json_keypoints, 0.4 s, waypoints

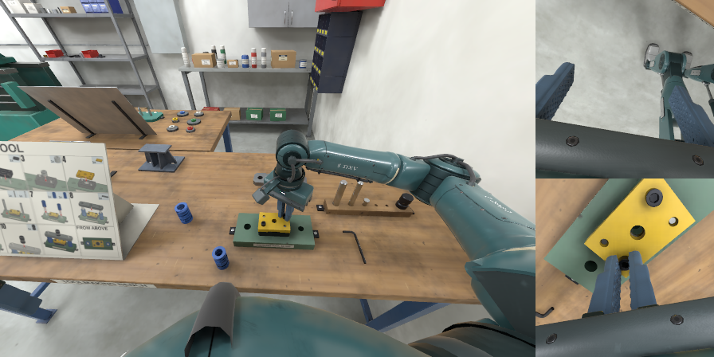R 397 -130 75, 0 0 -100, 73 68 0, 11. L 272 389 134, 0 0 -100, 0 -100 0, 97. Base. Head -13 41. Camera 111 -18 474, 73 -16 -66, -22 -98 0
{"right": {"points": [397.4, -130.4, 195.3, 386.1, -140.6, 75.3, 408.5, -119.8, 75.4]}, "left": {"points": [272.0, 388.6, 254.2, 271.9, 330.7, 133.9, 272.0, 447.6, 134.4]}, "base": [0.0, 0.0, 0.000], "head": [-0.219, 0.721]}

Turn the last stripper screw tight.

{"right": {"points": [398.9, -131.2, 194.8, 388.9, -132.5, 74.8, 408.8, -129.6, 74.8]}, "left": {"points": [272.3, 388.6, 254.1, 272.2, 330.6, 133.9, 272.3, 447.5, 134.3]}, "base": [0.0, 0.1, 0.000], "head": [-0.218, 0.721]}
